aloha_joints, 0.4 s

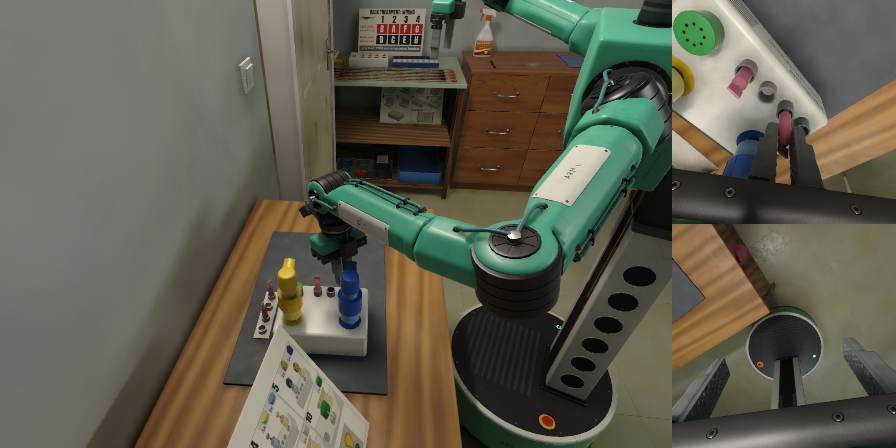R joints 104 29 -75 106 -72 107 -99, 495 -80 475, 0 0 -100, 0 -100 0, 110. L joints 49 74 -61 100 77 -91 -2, 484 515 140, -15 7 -99, -44 -90 0, 12. Torso joints 725. Base. Camera 197 1049 764, 39 -68 -62, -88 -48 -2
[0.852, 1.294, -1.064, 1.749, 1.348, -1.585, -0.035, 0.11, 1.806, 0.507, -1.315, 1.854, -1.259, 1.860, -1.722, 1.00, 0.725, 0.000, 0.000, 0.000]

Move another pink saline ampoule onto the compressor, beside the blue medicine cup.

[0.829, 1.283, -1.074, 1.733, 1.332, -1.555, -0.038, 0.08, 1.806, 0.507, -1.315, 1.854, -1.259, 1.860, -1.722, 1.00, 0.725, 0.000, 0.000, 0.000]
